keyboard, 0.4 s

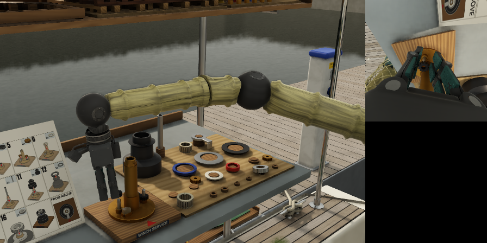R -193 575 1026, 11 99 2, -21 1 98, 27. Camera 684, 0 34 94, 100 -1 0

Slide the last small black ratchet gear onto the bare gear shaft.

> d3 f13 w1 x6
